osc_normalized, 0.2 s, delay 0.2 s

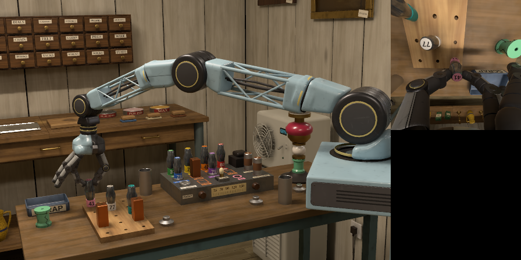R 990 -157 118, 4 4 -100, 75 66 5, 19, tips 0 -20 174, 30 116 164, 0 22 177, -30 116 164. Base. Camera 44 1346 669, 33 -92 -21, -94 -33 -3

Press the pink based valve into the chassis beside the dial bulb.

[0.002, 0.000, 0.076, 0.000, 0.000, 0.000, 0.95, 0.000, -0.007, 0.003, 0.000, -0.030, 0.022, 0.000, 0.000, 0.000, 0.000, -0.030, 0.022, 0.000, 0.000, 0.000]
